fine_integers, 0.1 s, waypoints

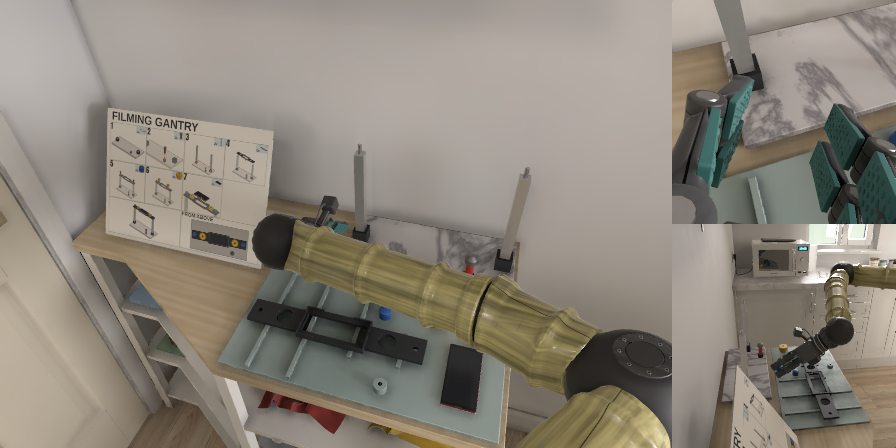R 793 108 117, 77 -2 -64, -22 -95 -23, 54. Camera 232 -277 765, 61 45 -66, 56 -83 -5
79268,10768,11679,-27022,4582,-12722,5406

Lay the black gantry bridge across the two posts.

76831,9813,11059,-27534,7581,-10581,5879
